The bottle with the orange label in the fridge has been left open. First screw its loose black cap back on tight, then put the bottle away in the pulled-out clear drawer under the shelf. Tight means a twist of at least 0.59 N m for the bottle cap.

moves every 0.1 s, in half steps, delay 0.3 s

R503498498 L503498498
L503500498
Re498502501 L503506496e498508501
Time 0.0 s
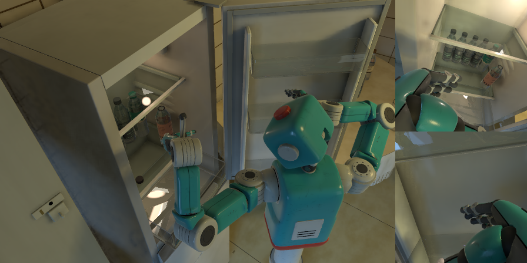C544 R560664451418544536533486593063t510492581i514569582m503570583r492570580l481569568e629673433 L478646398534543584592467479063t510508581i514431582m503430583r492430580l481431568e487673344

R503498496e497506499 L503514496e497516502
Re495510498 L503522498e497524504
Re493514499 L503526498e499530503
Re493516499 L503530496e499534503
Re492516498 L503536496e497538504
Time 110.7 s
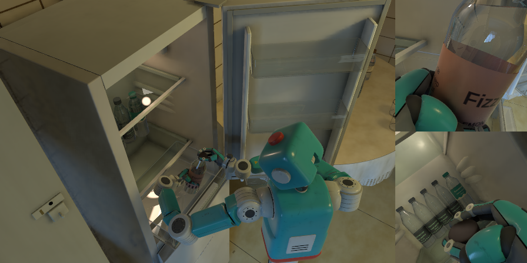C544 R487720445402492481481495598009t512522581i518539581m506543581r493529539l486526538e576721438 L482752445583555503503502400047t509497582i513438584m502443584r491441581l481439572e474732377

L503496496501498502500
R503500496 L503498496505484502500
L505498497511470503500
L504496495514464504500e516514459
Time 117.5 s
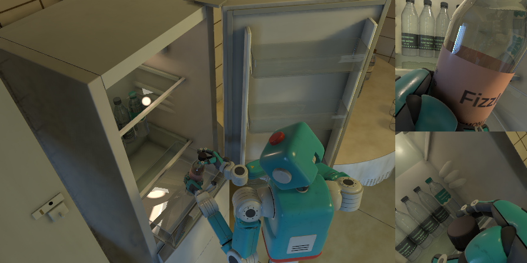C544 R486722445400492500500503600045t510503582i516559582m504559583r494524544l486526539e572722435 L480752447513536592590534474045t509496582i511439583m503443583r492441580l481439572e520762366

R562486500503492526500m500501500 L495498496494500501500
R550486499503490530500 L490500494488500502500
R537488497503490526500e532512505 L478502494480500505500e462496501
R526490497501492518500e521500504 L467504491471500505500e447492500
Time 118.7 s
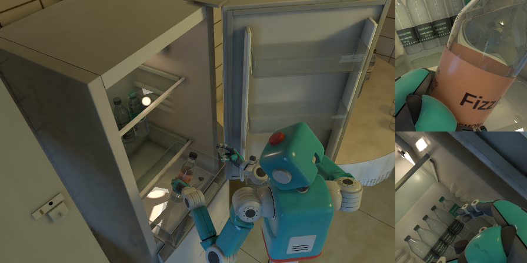C544 R506717445406468491491499600055t510499582i516563582m504563583r494526544l486526539e590726440 L467757444509572569588527461044t506496581i512440584m503443583r492441580l481438571e501757367

L480512461464502509500
L482512460463502507500
L482514460463502507500
L480514461463502507500
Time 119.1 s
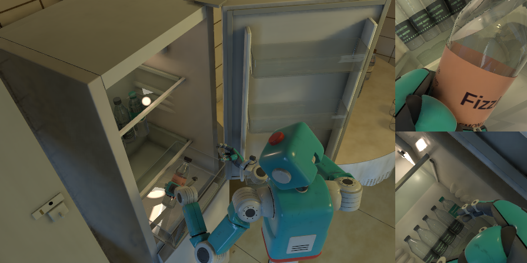C544 R506717445406468491491499600055t510499582i516563582m504563583r494526544l486526539e590726440 L460760439504588547587520454044t507496581i513440584m503443583r492441580l482438571e493752366

L481516462463500507500t507456484m500513497l498503501
L486520467463500507500
L492532477463502507500
L495544487463504504500
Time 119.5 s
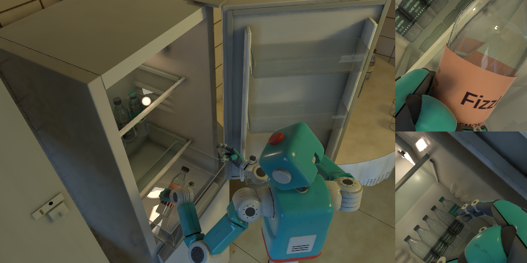C544 R506717445406468491491499600055t510499582i516563582m504563583r494526544l486526539e590726440 L455764430500598521585511449045t507496582i513440584m503443583r492441580l482438571e488747364

L499550494465504503500t503456484r500505499l500503501
L502550499467502502500
L504538503474502503500
L504522500485502502500t502456484r500503500l499502501
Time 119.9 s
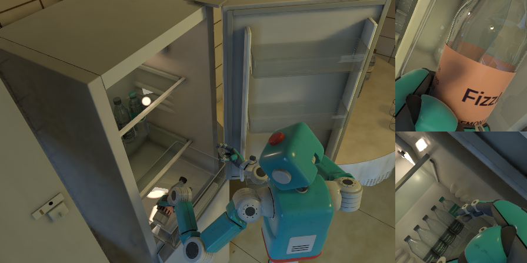C544 R506717445406468491491499600055t510499582i516563582m504563583r494526544l486526539e590726440 L452772424495600493584500446045t510496582i513440584m503443583r491442581l481440572e485744365

L503508498494502501500
hold
L503496498r500505500
hold
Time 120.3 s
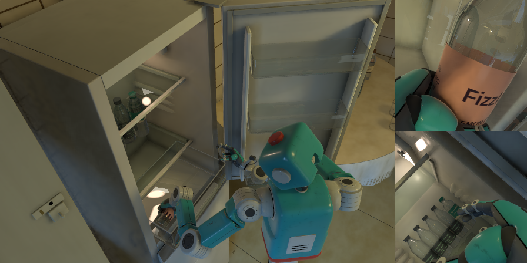C544 R506717446406468491491499600055t510499582i516563582m504563583r494526544l486526539e590726440 L452781424493596474583491445045t509496582i513440584m503443583r492442580l481440572e483743370

hold
L503504498e496496505
L503512498
L503512498
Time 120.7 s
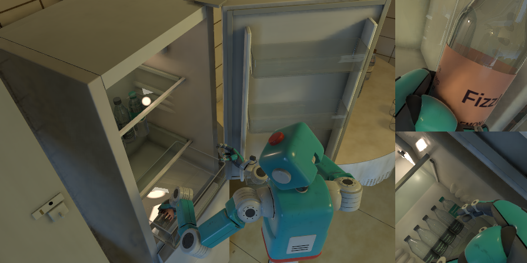C544 R506717445406468491491499600055t510499582i516563582m504563583r494526544l486526539e590726440 L452782424493596473583491445044t508496582i513440584m503443583r492441580l481439571e483744371

L503508498
hold
hold
hold
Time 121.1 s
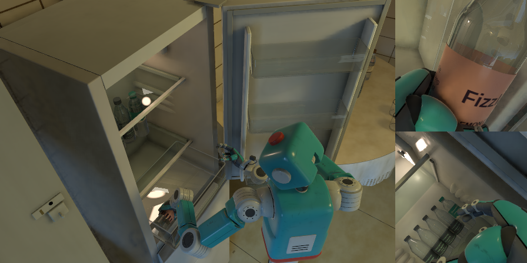C544 R506717445406468491491499600055t510499582i516563582m504563583r494526544l486526539e590726440 L452785424493596473583491445044t508496582i513440584m503443583r492441580l481439572e483744371

L502502499t501465491i500514500m500510498l500502501
Lt500488500i500505501m500503500r500502500l500501500
L503498498t500501500i500499500m500499500r500499500l500499500
Lt500503500i500497501m500497500r500497500l500498499
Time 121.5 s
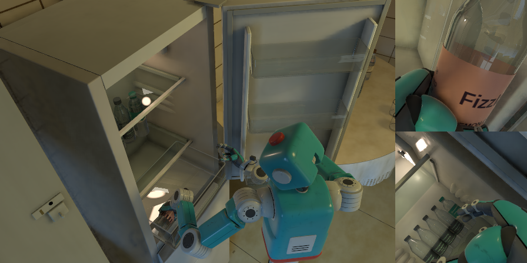C544 R506717445406468491491499600055t510499582i516563582m504563583r494526544l486526539e590726440 L452785424493596474583491445044t508496582i513440584m503443583r492441580l481439572e483744371

Lt500503500i500497500m500495500r500495500l500497499
Lt501513497i501485493m500482496r500485497l499488493
Lt502520491i502478485m500480493r500484495l497481486
Lt501519489i502479483r500488495l500487490
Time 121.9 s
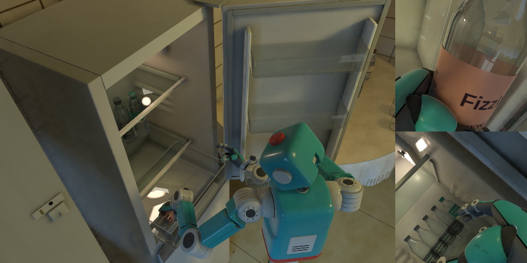C544 R506717445406468491491499600055t510499582i516563582m504563583r494526544l486526539e590726440 L452785424493596474583491445053t508501582i512435583m503441584r492439580l481438571e483744371

Lt500512490i501493494r500493496l501496496
Li500505504
Li500509508
Lt500499500m499500500
